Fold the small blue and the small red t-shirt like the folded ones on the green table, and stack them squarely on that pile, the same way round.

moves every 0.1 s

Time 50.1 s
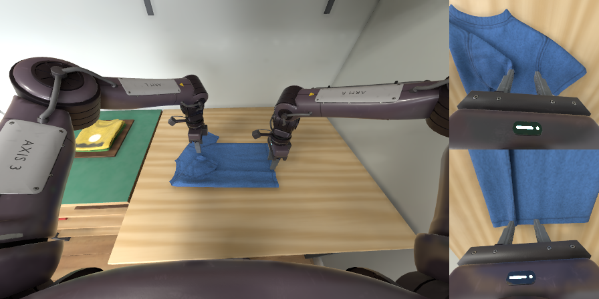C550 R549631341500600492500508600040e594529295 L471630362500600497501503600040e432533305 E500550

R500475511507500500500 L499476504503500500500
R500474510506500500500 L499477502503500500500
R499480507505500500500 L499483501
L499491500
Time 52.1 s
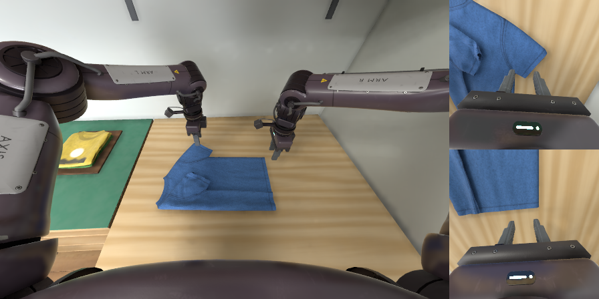C550 R550621345500600501501499600040e596524293 L471621364500600500501500600040e431528304 E500550

hold
hold
hold
hold
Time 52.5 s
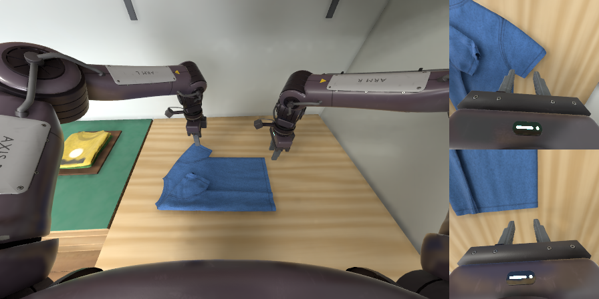C550 R550622345500600500501500600040e596524292 L471621364500600500501500600040e431528303 E500550

R496502500500500500497 L497502501500500500497
R494506503 L494505505
R492509505 L492509508
R490510505 L491510510
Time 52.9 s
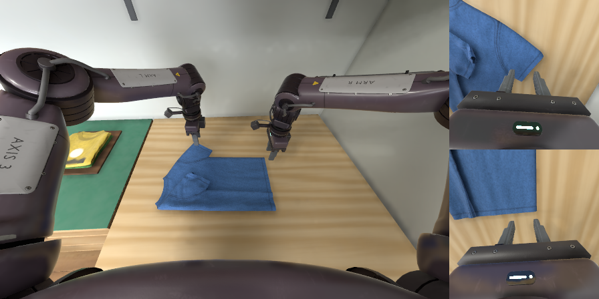C550 R548624347500600500501500600040e593526294 L469624366500600499501501600040e432530305 E500550

R490512505 L491512510
R490513504 L491513509501500500500
R491515503 L492515508
R493516503501500500497 L494516506501500500497e506520505
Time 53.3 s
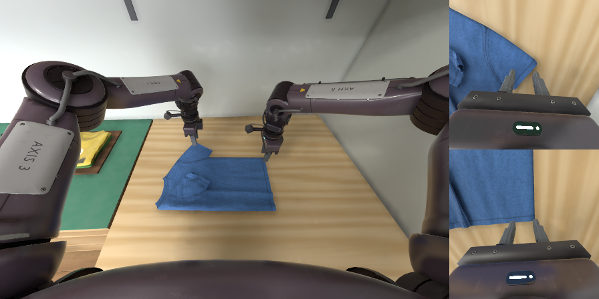C550 R543631349500600500501500600034e589529298 L465631371500600500501500600034e434535306 E500550

R496516502 L496516504
R497516500 L496516501
R498514500 L498515500500500500500
R500513499 L499514498
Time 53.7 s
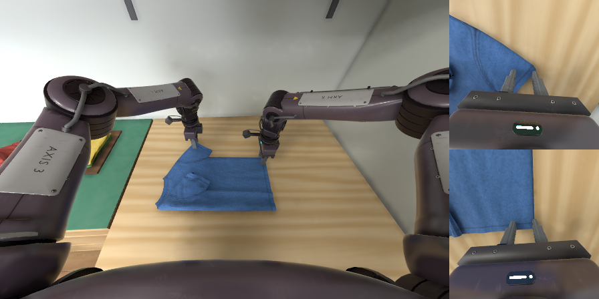C550 R542638350500600500501500600034e588534300 L464638372500600500500500600034e435541307 E500550

R501511499 L500512498
R500509499 L500509498
L500505499
hold
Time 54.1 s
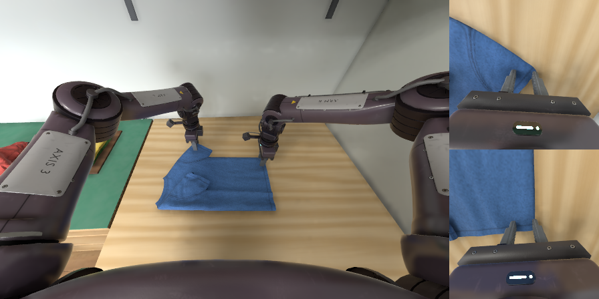C550 R542641350500600500501500600034e587536301 L464641373500600500500500600034e435543308 E500550

R500502499
L499502498
hold
hold
R499502499500500500492 L499502498500500500493
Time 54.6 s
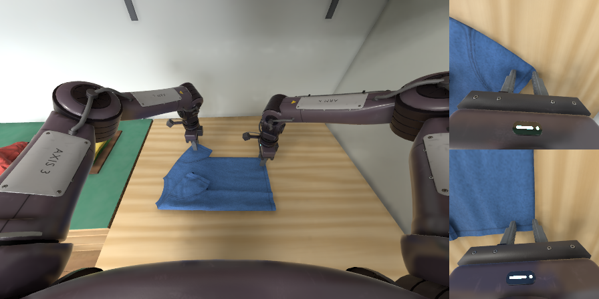C550 R542641350500600500501500600034e587536301 L464641373500600500500500600034e435543308 E500550

hold
hold
hold
R500502499
hold
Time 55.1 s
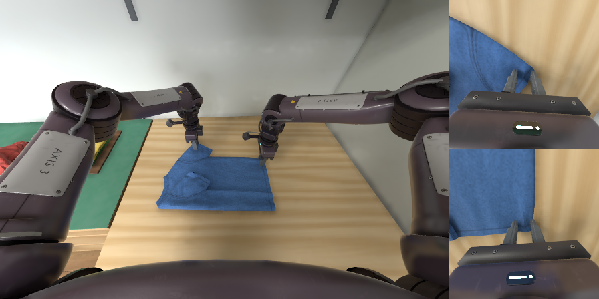C550 R542641350500600500501500600027e587536302 L464641373500600501500499600027e435543308 E500550

R500502499500500500495 L500502498500500500494
R500502498 L500502497
R500502496501500499494 L499502495499500500494
R500502495 L499502494
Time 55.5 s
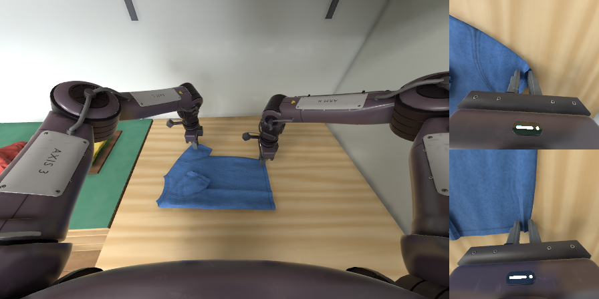C550 R542641350500600500501500600016e587536301 L464641372500600500500500600016e435543308 E500550

R500502496500500500495 L499502495500500500495
R500502495 L500502494
R500502495500500500494 L500502494500500500494
R500502495500500500495 L500502494499500500494
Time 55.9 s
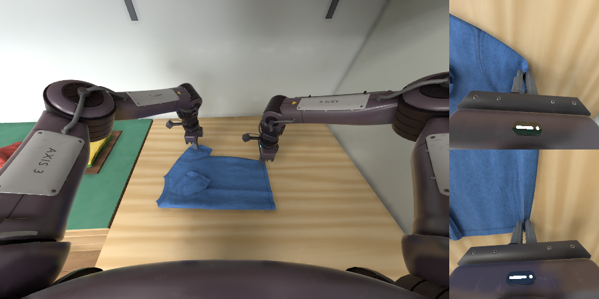C550 R542641348500600500501500600005e588536301 L464641371500600501501499600005e433542308 E500550

R500502495 L499502494
R500502493 L499502492
R500502492 L499502492
R500502494499499500490 L499502495500500500490
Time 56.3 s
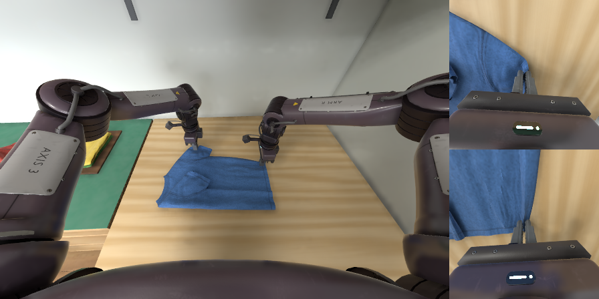C550 R542641347500600501501499600005e589535300 L464641369500600501500499600005e431542307 E500550

hold
R500502498500500500500
hold
hold
